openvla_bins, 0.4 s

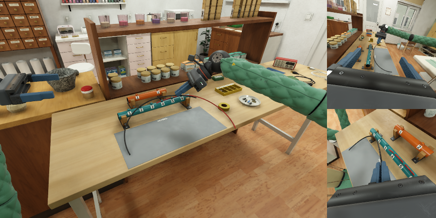R 65 -71 730, -76 57 32, -8 -56 82, 3. L -347 -74 515, 93 -14 33, 35 56 -75, 110. Camera 1340, 0 -83 -56

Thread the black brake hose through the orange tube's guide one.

54 121 126 129 88 98 0 128 128 128 128 128 128 255
